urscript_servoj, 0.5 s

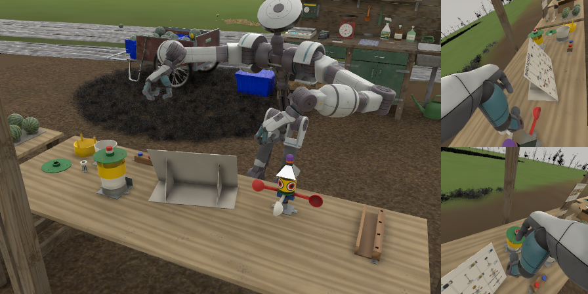R joints 106 49 -73 101 55 -83 92, 830 -217 453, 21 30 -93, 82 -57 0, 20, tips 24 30 133, 25 87 135, 8 54 93. L joints 88 68 -64 103 92 -62 2, 701 328 332, -9 -13 -99, -84 54 1, 25, tips 24 -27 133, 25 -89 135, 9 -55 92. Torso joints 511. Base. Camera 2068 1058 1085, -72 -53 -45, -60 80 1
servoj([1.8477, 0.8493, -1.2720, 1.7651, 0.9589, -1.4538, 1.6026]) # right
rq_move(212) # right
set_thumb([0.024, 0.030, 0.133]) # right
set_index([0.025, 0.087, 0.135]) # right
set_middle([0.008, 0.054, 0.093]) # right
servoj([1.5401, 1.1885, -1.1096, 1.7987, 1.6125, -1.0834, 0.0370]) # left
rq_move(201) # left
set_thumb([0.024, -0.027, 0.133]) # left
set_index([0.025, -0.089, 0.135]) # left
set_middle([0.009, -0.055, 0.092]) # left
set_torso([0.511])
set_base([0.000, 0.000, 0.0000])

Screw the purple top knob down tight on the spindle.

servoj([1.8477, 0.8496, -1.2718, 1.7661, 0.9588, -1.4537, 1.6032]) # right
rq_move(211) # right
set_middle([0.008, 0.054, 0.092]) # right
servoj([1.5500, 1.1630, -1.1127, 1.8263, 1.5350, -1.0765, 0.2053]) # left
set_thumb([0.024, -0.026, 0.133]) # left
set_index([0.025, -0.090, 0.135]) # left
set_middle([0.009, -0.055, 0.093]) # left
set_base([0.000, 0.000, 0.0002])
